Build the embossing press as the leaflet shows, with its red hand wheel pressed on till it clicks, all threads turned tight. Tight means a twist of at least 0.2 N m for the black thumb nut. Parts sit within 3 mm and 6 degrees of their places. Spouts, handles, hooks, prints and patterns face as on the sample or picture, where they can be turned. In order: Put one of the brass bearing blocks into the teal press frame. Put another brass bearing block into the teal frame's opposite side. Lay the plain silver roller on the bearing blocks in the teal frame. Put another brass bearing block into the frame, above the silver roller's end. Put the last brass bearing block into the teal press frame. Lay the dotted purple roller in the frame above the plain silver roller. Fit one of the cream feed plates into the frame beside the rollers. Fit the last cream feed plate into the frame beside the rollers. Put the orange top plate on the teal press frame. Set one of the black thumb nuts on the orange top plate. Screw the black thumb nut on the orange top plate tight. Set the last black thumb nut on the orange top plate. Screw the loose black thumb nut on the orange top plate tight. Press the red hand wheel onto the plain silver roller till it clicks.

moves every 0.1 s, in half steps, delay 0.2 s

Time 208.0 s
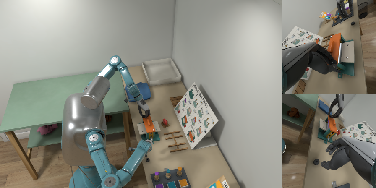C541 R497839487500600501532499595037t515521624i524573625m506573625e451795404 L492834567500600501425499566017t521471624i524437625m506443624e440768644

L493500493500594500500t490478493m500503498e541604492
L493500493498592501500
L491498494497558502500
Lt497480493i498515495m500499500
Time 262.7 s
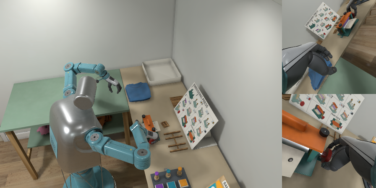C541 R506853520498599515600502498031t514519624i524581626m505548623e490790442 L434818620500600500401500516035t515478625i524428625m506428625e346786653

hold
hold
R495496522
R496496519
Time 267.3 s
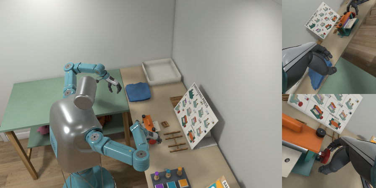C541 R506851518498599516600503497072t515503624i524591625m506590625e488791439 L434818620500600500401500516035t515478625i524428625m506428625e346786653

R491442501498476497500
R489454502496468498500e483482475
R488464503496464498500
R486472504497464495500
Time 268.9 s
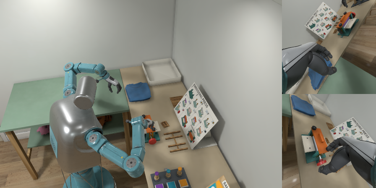C541 R496824520497600504563499578072t515503624i524590625m506590625e479786427 L434818620500600500401500516035t515478625i524428625m506428625e346786653

R487480502496466498500e498486504
R489484502497472499500
R495492503499484498500
hold
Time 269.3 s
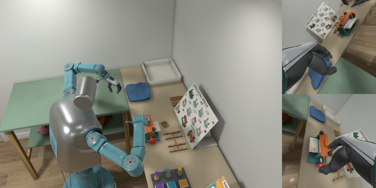C541 R493819521500600501537500593072t515503624i524590625m506590625e479784427 L434818620500600500401500516035t515478625i524428625m506428625e345786653

hold
hold
hold
hold
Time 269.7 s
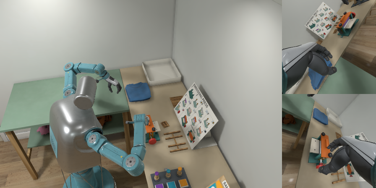C541 R493819521500600500533500594072t515503624i524590625m506590625e479784427 L434818620500600500401500516035t515478625i524428625m506428625e346786653

hold
hold
hold
hold
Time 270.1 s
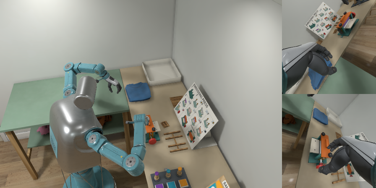C541 R493819521500600500533500594072t515503624i524590625m506590625e479784427 L434818620500600500401500516035t515478625i524428625m506428625e346786653

hold
hold
hold
hold
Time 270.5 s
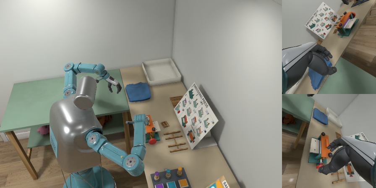C541 R493819521500600500533500594072t515503624i524590625m506590625e479784427 L434818620500600500401500516035t515478625i524428625m506428625e346786653

done
